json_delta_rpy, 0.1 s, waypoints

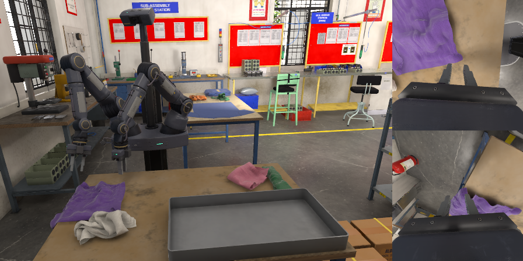R 386 -348 94, 42 -12 -90, -37 88 -29, 35. L 414 -118 84, 5 -5 -100, -96 26 -6, 28. Base. Camera 1581 164 665, -95 7 -32, 9 100 -3

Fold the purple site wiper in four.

{"right": {"position": {"x": 0.7, "y": 6.2, "z": -6.2}, "rotation": {"roll": 1.9, "pitch": -4.1, "yaw": -7.1}}, "left": {"position": {"x": 1.8, "y": -1.7, "z": -6.9}, "rotation": {"roll": 0.8, "pitch": 0.9, "yaw": -2.5}}, "base": {"forward": 0.0, "left": 0.1, "turn_left": 0.0}}
